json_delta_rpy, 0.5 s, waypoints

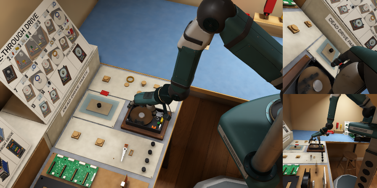R 386 369 66, 15 5 -99, 60 79 13, 65, tips 15 -8 124, 15 101 125, 6 43 74. Base. Camera -340 606 1145, 59 -19 -79, -31 -95 0

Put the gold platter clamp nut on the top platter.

{"arm": {"position": {"x": 101.8, "y": -9.2, "z": -6.9}, "rotation": {"roll": 0.0, "pitch": 4.8, "yaw": -12.5}, "grip": 0.31, "thumb": {"thumb_x": 0.6, "thumb_y": 24.2, "thumb_z": -15.8}, "index": {"index_x": 1.1, "index_y": -24.3, "index_z": -16.9}, "middle": {"middle_x": 0.0, "middle_y": 0.0, "middle_z": -1.4}}, "base": {"forward": 0.2, "left": 0.0, "turn_left": 0.0}}
